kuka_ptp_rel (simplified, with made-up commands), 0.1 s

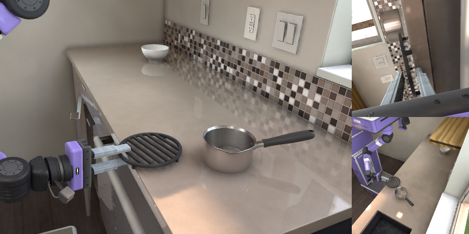R joints 159 56 -116 101 -36 55 -14, 501 -338 14, 98 20 -9, -8 -2 -100, 28. Torso joints 468. Camera 342 -1012 452, 37 82 -43, 92 -39 4

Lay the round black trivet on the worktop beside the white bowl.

PTP_REL {A1 0.05, A2 0.05, A3 -0.04, A4 0.03, A5 0.02, A6 0.05, A7 0.01}
GRIP(0.0)
